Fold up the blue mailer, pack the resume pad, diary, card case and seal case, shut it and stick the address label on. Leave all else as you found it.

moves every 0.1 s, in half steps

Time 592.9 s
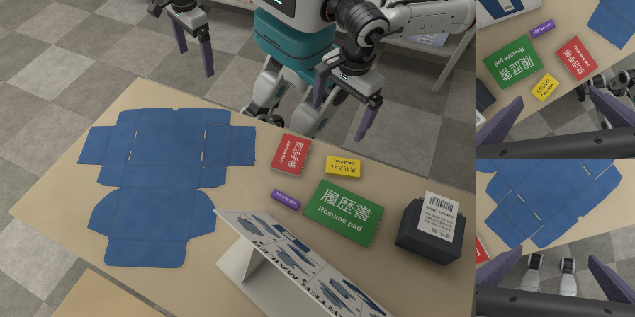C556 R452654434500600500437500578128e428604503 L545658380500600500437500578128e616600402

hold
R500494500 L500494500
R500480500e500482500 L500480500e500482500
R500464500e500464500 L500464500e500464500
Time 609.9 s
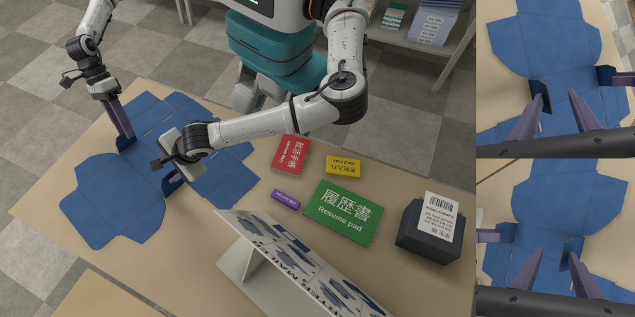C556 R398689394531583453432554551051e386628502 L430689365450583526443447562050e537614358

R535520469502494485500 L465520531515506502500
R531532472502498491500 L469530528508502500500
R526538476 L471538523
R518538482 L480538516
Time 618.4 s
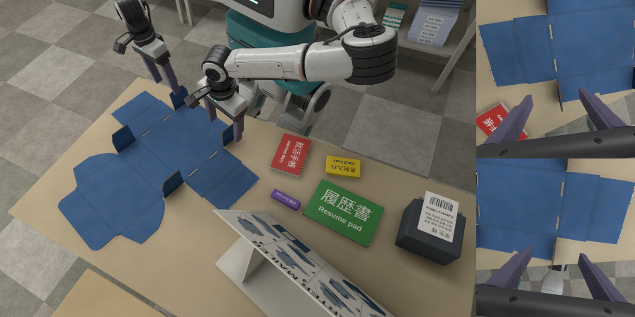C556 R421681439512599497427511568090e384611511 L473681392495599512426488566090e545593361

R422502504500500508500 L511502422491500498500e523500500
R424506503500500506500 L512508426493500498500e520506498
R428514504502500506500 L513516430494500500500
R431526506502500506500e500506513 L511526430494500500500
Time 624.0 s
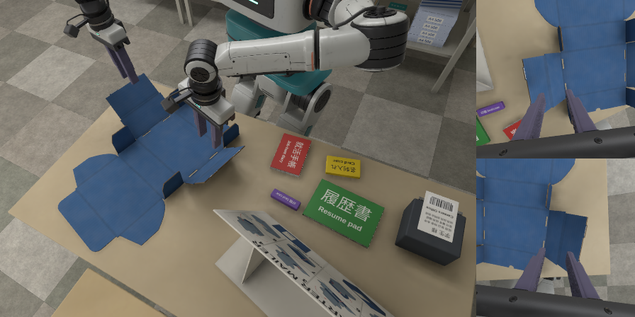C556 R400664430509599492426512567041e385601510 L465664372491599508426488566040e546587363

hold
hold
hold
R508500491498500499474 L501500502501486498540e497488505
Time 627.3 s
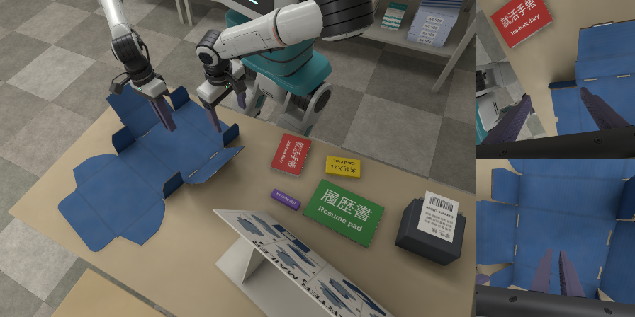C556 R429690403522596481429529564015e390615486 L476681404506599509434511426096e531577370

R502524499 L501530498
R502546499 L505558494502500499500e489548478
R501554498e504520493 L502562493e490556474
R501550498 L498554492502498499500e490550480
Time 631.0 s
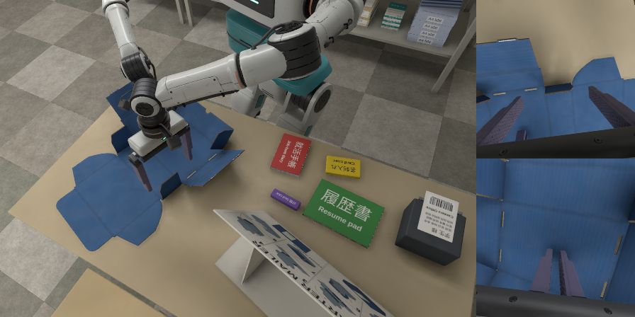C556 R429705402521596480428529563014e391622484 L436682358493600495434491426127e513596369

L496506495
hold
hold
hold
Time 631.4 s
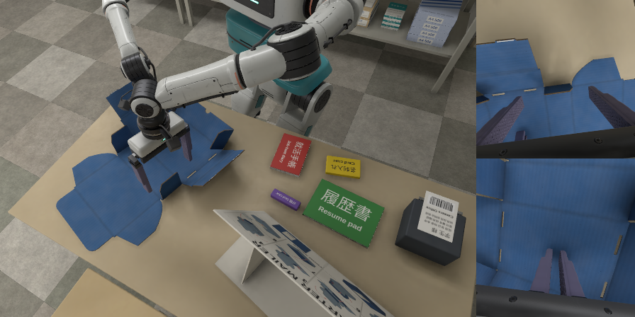C556 R429705402521596480428529563014e391622484 L436682358493600495434491426127e513596369

L495548497500502500500e488518501
L491588496500504500500e480540502
L498582501
L506552507500502500500
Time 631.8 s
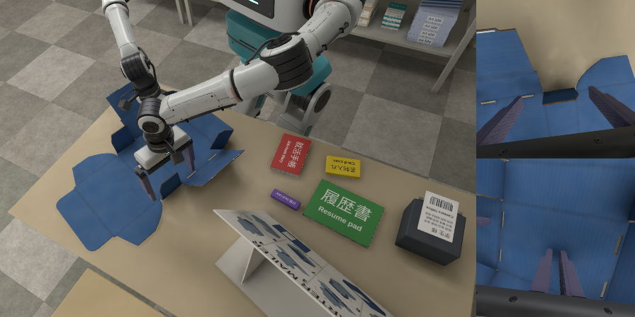C556 R429705402521596480428529563014e391622484 L436696358493600495432491427127e510603369

L512532513502502499500
L515518514503500497500
L515498514503500497500
L513480515503500497500
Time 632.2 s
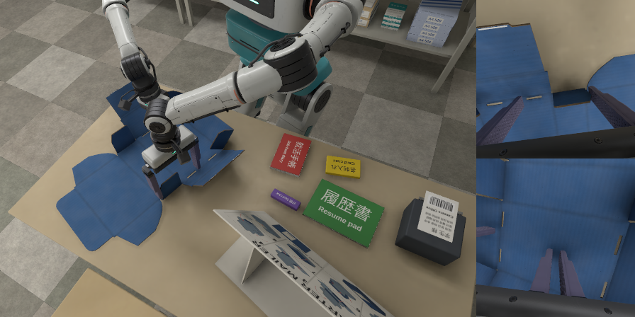C556 R429705402521596480428529563014e391622484 L439698362494600496432493427128e512603368

L516468518507500494500
L521462523512500490500
L527464528511500488500
L530466533511500488500
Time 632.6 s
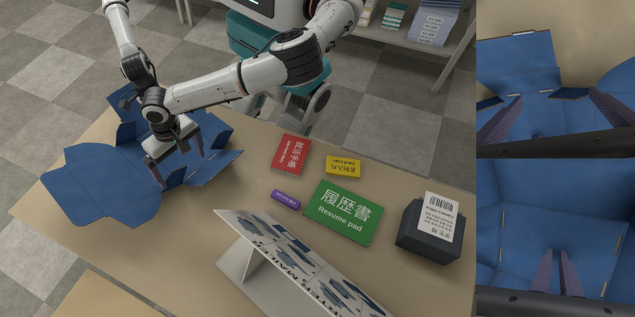C556 R429705402521596480428529563014e391622484 L443689366500600502432501427128e514599368

L533470540514500485500
L536476546518500482500
L540486551520502482500
L542498552520502482500e502500499
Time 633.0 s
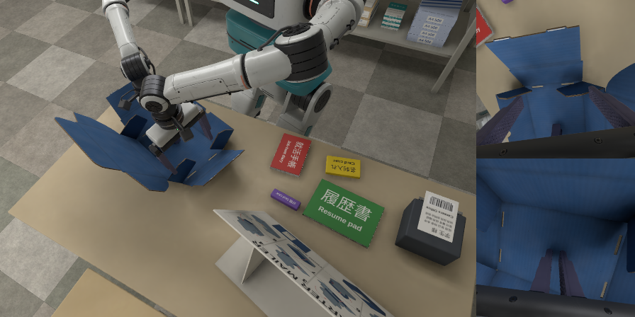C556 R429705402521596480428529563014e391622484 L451683376510599513432516428128e516596368

L539510547515500487500e503500497
L535518540
L533522534503502497500
L527520530501502498500
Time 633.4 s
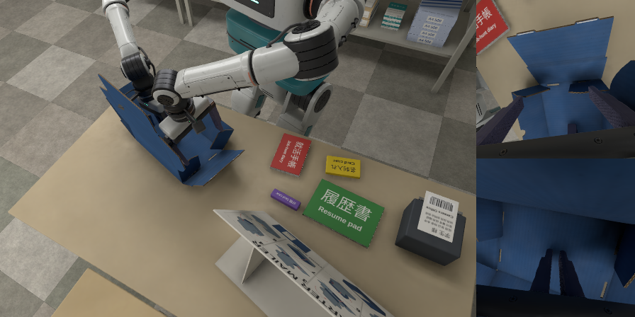C556 R429705402521596480428529563014e391622484 L457685383511598514433517428128e520594366

L521518521500500500500
L512518511498500501482
L501518498
L492516488505500496464
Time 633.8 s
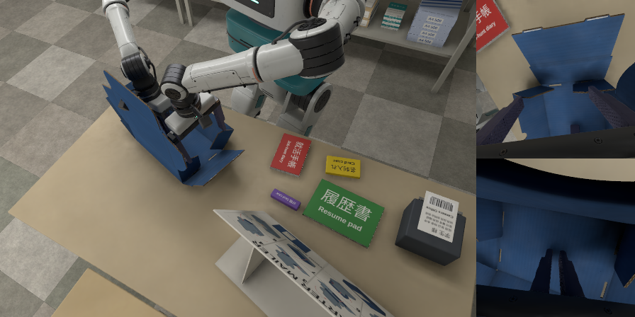C556 R429705402521596480428529563014e391622484 L458686384508599511432513428125e522593366

L486520481
L484526480501500498463
L485530484496502501500
L485532486492500507487
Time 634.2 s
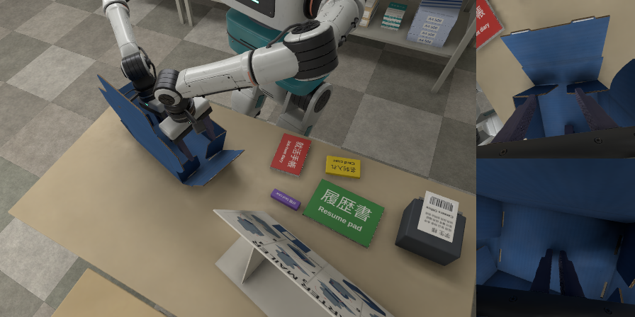C556 R429705402521596479428529563014e391622484 L455687381508599510432512428066e520595366

L487536483489500512500
L490534488487500512489
L493534490490500509500
L494528493493500506497
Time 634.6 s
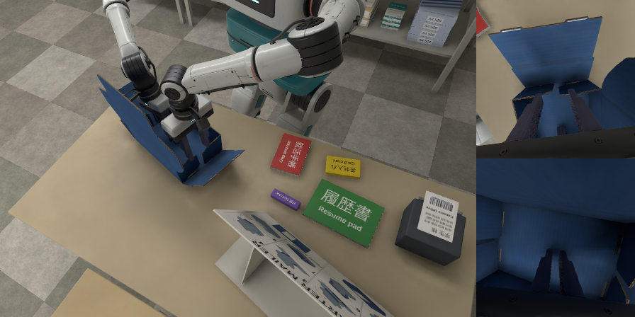C556 R429705402521596479428529563014e391622484 L453688380499600501432501427045e521593366

L496528493497500503500
L498526494499500502500
L498526494
hold
hold
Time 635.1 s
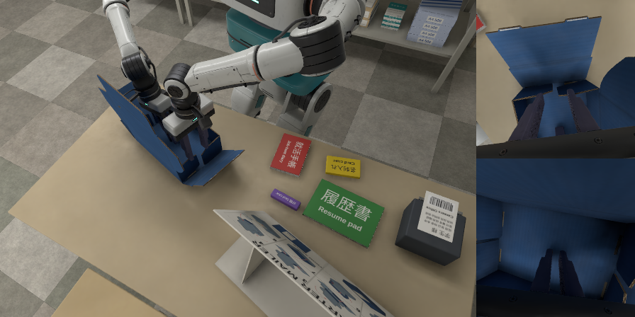C556 R429705402521596479428529563014e391622484 L453688379497600499432497427046e522592366

R501504502503502497500
R498478501503504497500
R496454499501504498500
R493438498498504501516
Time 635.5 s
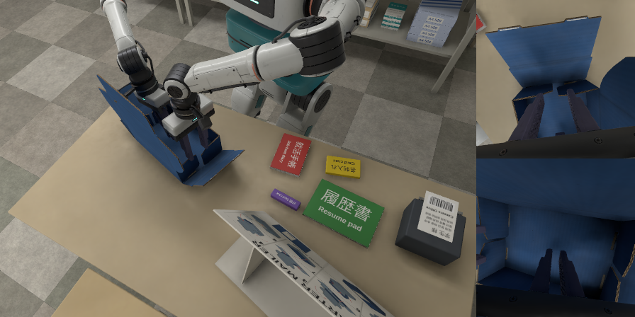C556 R429698402521596480430530565015e390619485 L452688379497600499432498427045e522592366

R489438505496502501500
R483440513492500500500
R470440525490500501500
R461442536490500501500
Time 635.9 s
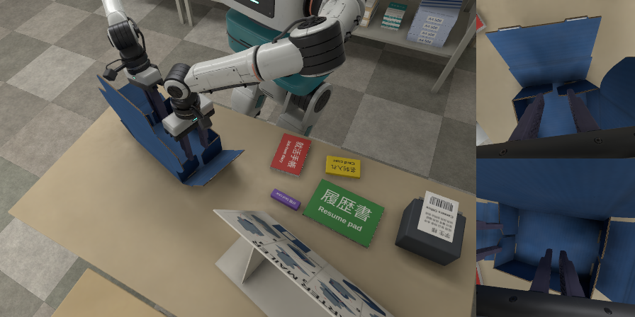C556 R425685406520594474430532564015e387613494 L452688379497600500432498427045e522592366

R456450542492500500500e482478574
R454460543492498500500e486482575
R452470543493498498500e490492574
R450478544496500495500
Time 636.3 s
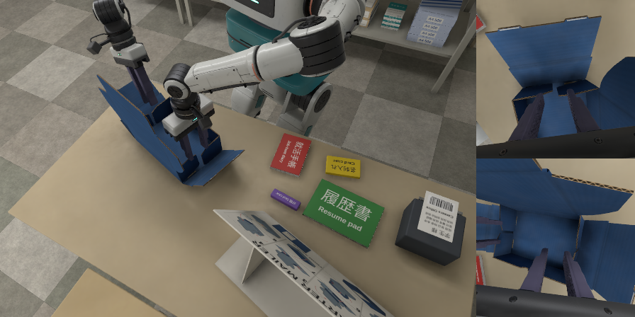C556 R414674417520592467430537561031e384609511 L452688379497600500432498427045e522592366

R446480545496500495500
R444484550496498495500
R440488551496498495500
R440492551498500494500
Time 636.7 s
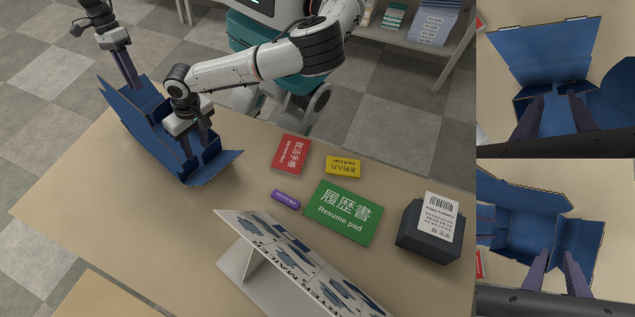C556 R402670429524590463431542559031e384611527 L452688379497600499432497427045e522592366

R442494550498500494500
R443498548496498495500
R442512550496498493500
R441526548493500492500
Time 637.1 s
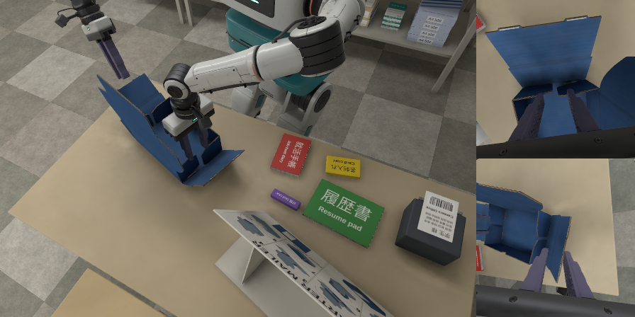C556 R389671441529587460433548556031e386614539 L452688379497600500432497427045e522592366

R450542542493500492500
R463556532494498493500
R481568514496498495500e503512510
R496570499497500497500
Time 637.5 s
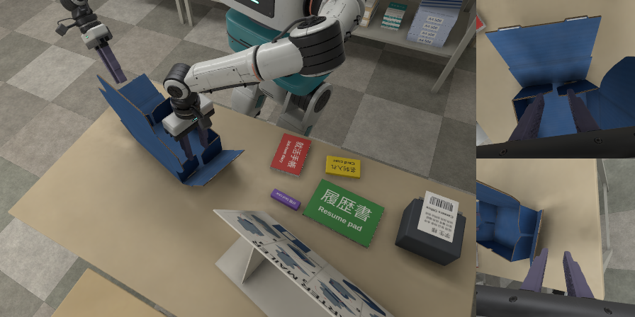C556 R383681447533584457435553554031e388617545 L452688379497600499432497427045e522592366

R517540478497500497500
R535502463
R551476446499500498500
R561468438
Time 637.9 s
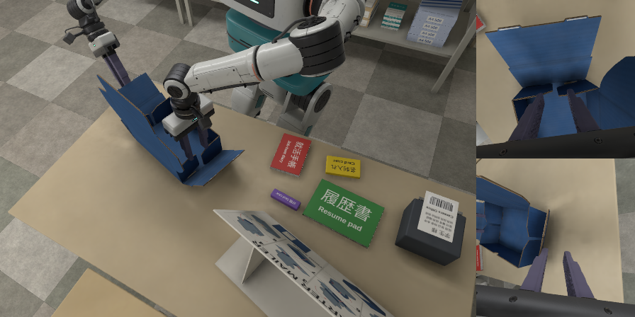C556 R392683438535582455436556553031e387618541 L452688379497600499432497427045e522592366

R560478441
R551492446e489490464
R545504454 Le492504502
R540510459
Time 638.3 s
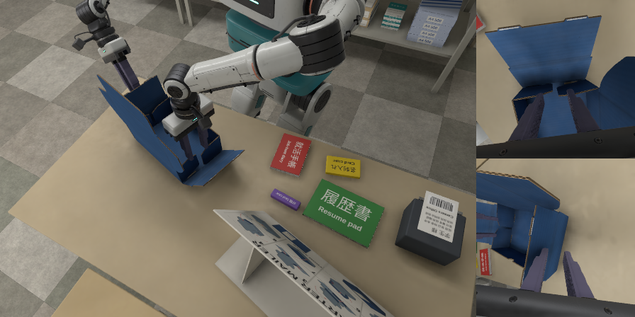C556 R402681428535582455436556553031e385617532 L452688379497600500432497427045e522591366

R530516466499500498500
R522522475498500499503
R516522483
R513522488502500501500
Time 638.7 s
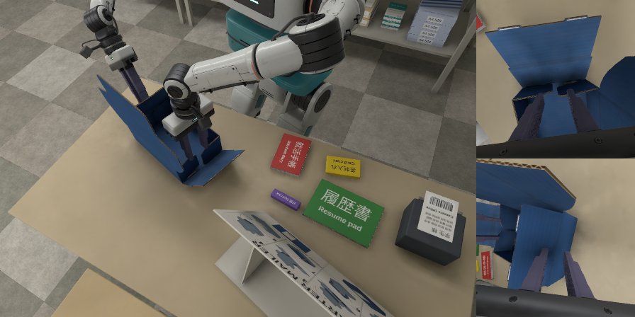C556 R408684422535581454436557552031e384618528 L452688379497600499432497427045e522591367

R513524488510502507500
R514526485517502516500
R513526488523502520496
R510526491526502524500
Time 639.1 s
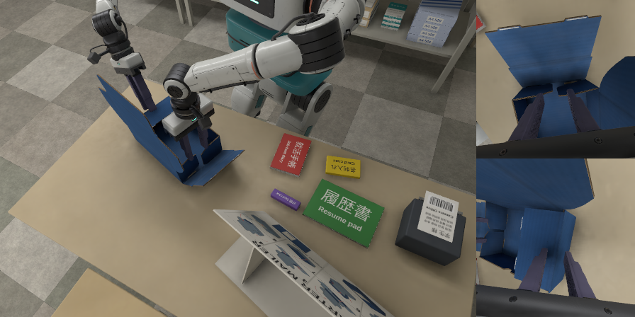C556 R411687420524590464431542559033e383615519 L452688379497600499432497427045e522591367

R508530493526502526500
R503536495527504528500
R499540498527504528500
R496546501527504528497
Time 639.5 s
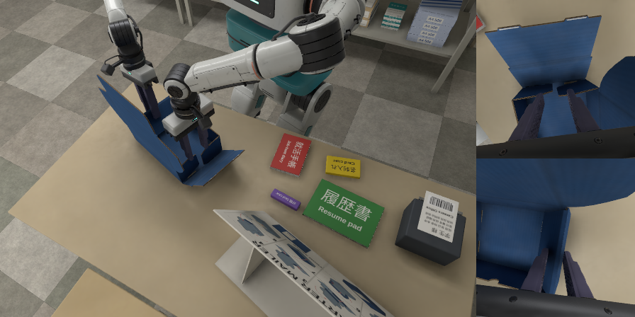C556 R412693419505598481427516566028e385611503 L452688379497600500432497427045e522591367

R494548502524504524500
R492544502518504520500
R492530502512502511500
R491514505506500505472
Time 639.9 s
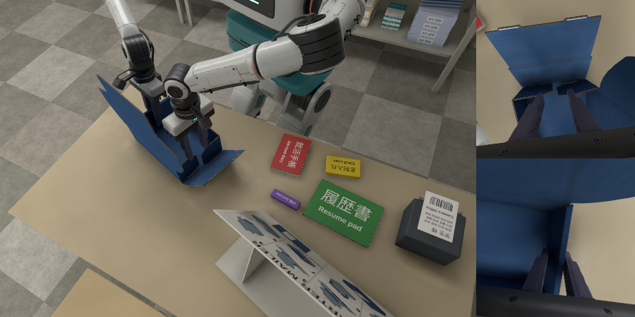C556 R412699419494599491428502569025e388611491 L452688379497600500432497427045e522591367

R488506508
R486504510
R488504508
R493504504
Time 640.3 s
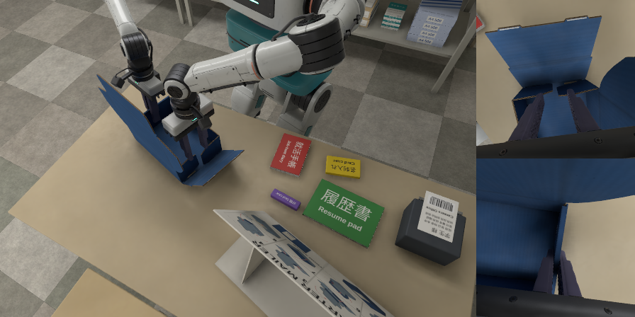C556 R411699420493599492427501569009e388611492 L452688379497600500432497427045e522591367

hold
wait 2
R496504499500498500508
R493506498
R493510498
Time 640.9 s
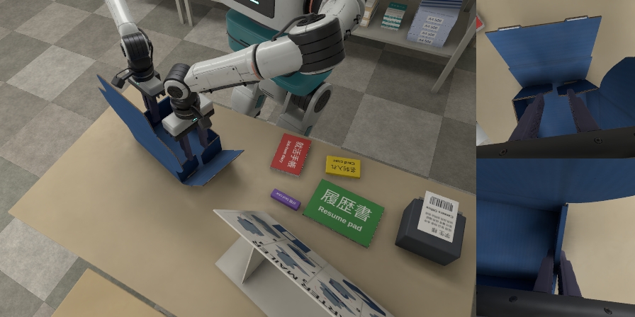C556 R411699420493599492427500569009e388611492 L452688379496600500432497427045e522591367

R493516498
R494522500500500500508
R494524500502500499508e501504496
R496522499
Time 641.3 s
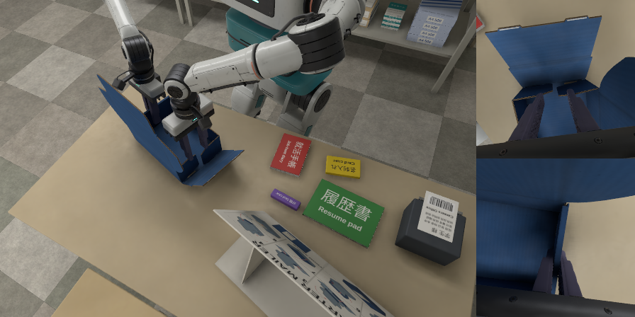C556 R411701420493599492427500569010e388611491 L452688379497600500432497427045e522591367

hold
hold
hold
R496510501502498499490 L512484497500508500511
L523444500499516504495
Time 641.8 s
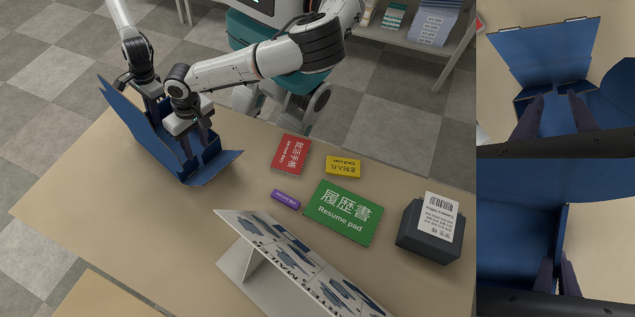C556 R410702420493599492427500568010e388611491 L453687379497600500430497429047e523590366

R498506501500500500500 L521426502501522510500
R499504502 L519432501501528512500
L518446497501532512500
L516456497501534512500
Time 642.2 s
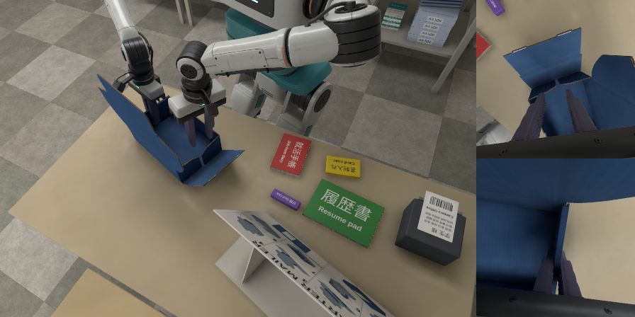C556 R410702420493599492427500568009e388611491 L458672379488599502417491445040e537585364

L515466496503532512500
L514478492501532512490
L512492490500532513500
L509500489498532513500
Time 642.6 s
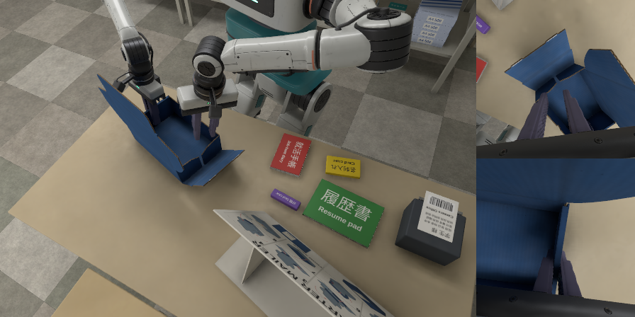C556 R410702420493599492427500568009e388611491 L461667378479598506407482467030e549588362

L507502490495530512500
L507502490495530512500
L505502488495532512500
L505502488495532512500
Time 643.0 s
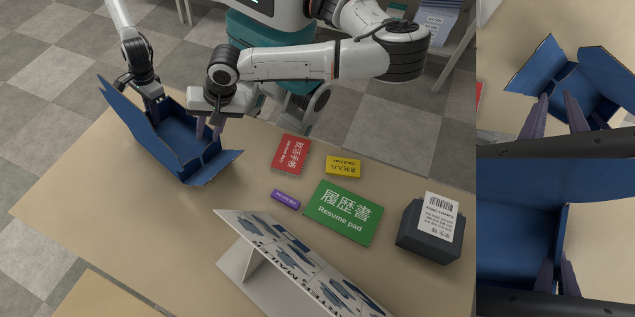C556 R410702420493599492427500568009e388611491 L463667375471595509404472491030e556592361

L505502488495530512500
L504502486495530512500
L504502486495530512500
L504502486496532514500
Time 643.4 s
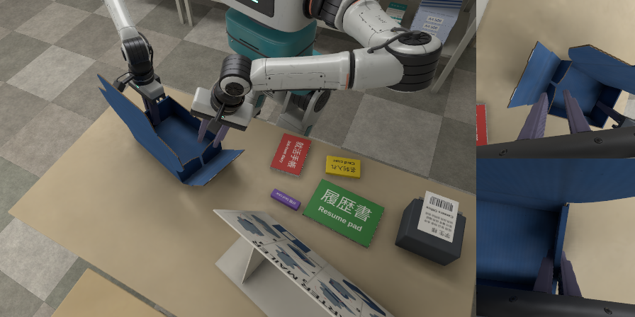C556 R410702420493599492427500568009e388611492 L464667372465593513408463514030e562597361

L506504486496532514500
L508504483495530512500
L508504483495530512500
L508504485495532512500
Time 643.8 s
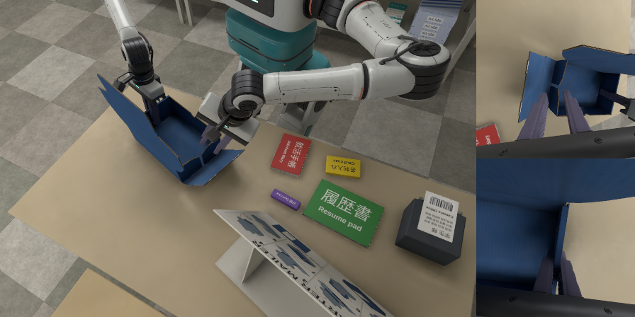C556 R410702420493599492427500568009e388611492 L465667369460590518417456534030e567602361

L512504484495532512500
L513504482495530512500
L515504481495530512500
L521506479495530512500
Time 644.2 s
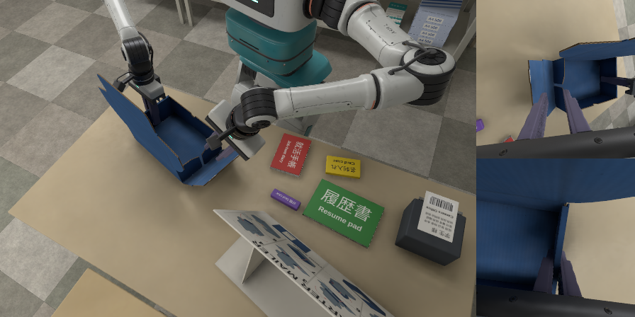C556 R410702420493599492427500568009e388611492 L468668365457586526434450556030e571606361

L534514467498518509500
L545524456501506504500e530512510
L547538455e526512509
L541548461500500500500e523516508
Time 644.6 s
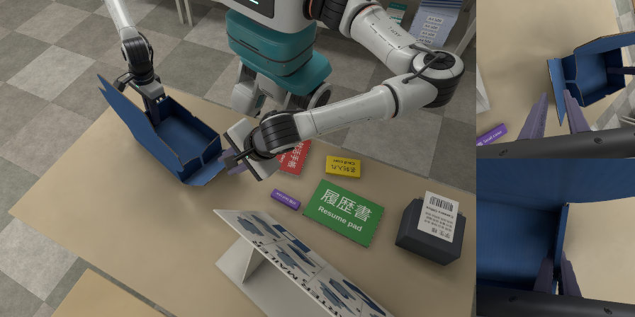C556 R410702420493599492427500568009e388612492 L477673357455585529442448562030e577609363

L523564479502500501500e511520503
L507570494e499522498
L498546501501500502500e498512499
L498516501
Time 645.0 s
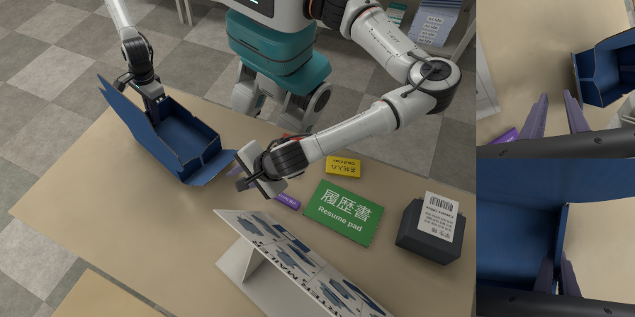C556 R410702420493599492427500568009e388612492 L480686354454583531443446561030e578613363

hold
L500500500
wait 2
L500498500
L501496502
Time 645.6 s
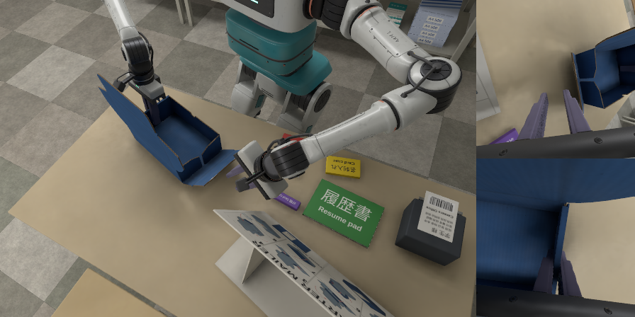C556 R410702420493599492427500568009e388612492 L480686354454583530443446561030e578613363

hold
hold
hold
L480494516502500499500
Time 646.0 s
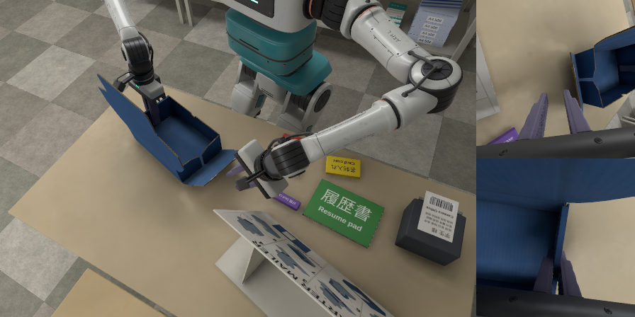C556 R410702420493599492427500568009e388612492 L480685355454583531442446561030e579613363

L462488534502500501500
L449480546
L444476552
L444484552e461488488
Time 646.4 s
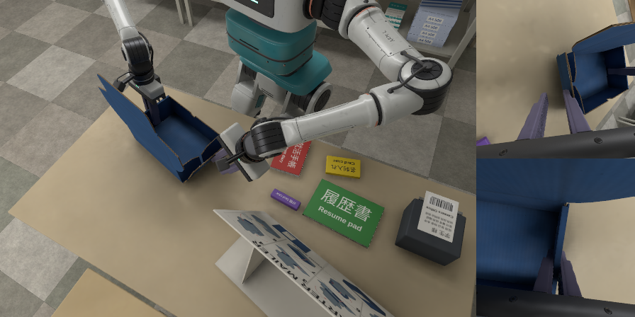C556 R410702420493599492427500568009e388612492 L468681365453583531443445561030e573611361

L448494549e457484490
L452504543
L459508537
L467514530503500503500
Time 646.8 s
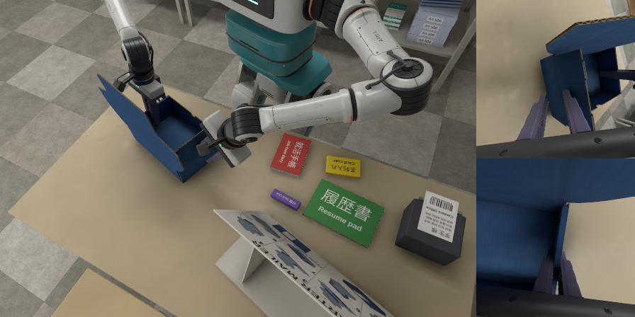C556 R410702420493599492427500568009e388612492 L459682374453583531443445561030e564609359

L475518522503500503503
L484520515
L487520512497500497500
L487522514491500490500
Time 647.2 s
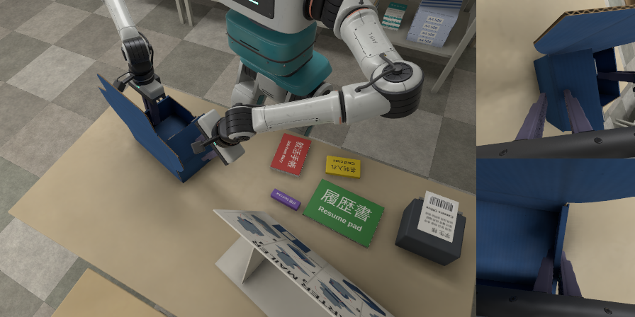C556 R410702420493599492427500568009e388612492 L455684377453582532443444560033e560610358

L487522514485498484496
L489524514481498478500
L491524511478498473500
L494528508475496472500e417456510
